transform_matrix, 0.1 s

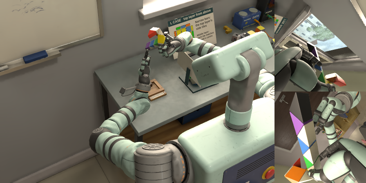R 552 -74 1120, -12 54 83, -54 67 -51, 12, tips 14 21 105, 13 55 105, 5 38 52. L 566 -11 1064, 0 -8 100, -73 68 6, 32, tips 12 -8 105, 13 -70 106, 5 -37 63. Base. Camera -285 483 1850, 62 -33 -71, -47 -88 0
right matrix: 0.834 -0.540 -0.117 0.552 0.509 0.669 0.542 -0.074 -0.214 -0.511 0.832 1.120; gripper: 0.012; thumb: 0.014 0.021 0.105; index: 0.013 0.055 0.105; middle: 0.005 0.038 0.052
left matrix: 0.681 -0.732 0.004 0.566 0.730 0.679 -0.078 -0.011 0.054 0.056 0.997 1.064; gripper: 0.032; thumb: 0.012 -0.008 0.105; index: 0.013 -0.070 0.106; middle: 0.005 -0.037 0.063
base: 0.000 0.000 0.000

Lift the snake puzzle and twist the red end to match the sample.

right matrix: 0.794 -0.604 -0.075 0.553 0.573 0.701 0.425 -0.072 -0.204 -0.380 0.902 1.143; gripper: 0.000; thumb: 0.013 0.034 0.102; index: 0.015 0.043 0.101
left matrix: 0.672 -0.739 0.040 0.571 0.739 0.673 0.014 -0.010 -0.037 0.020 0.999 1.066; gripper: 0.033; index: 0.013 -0.069 0.106; middle: 0.005 -0.037 0.062
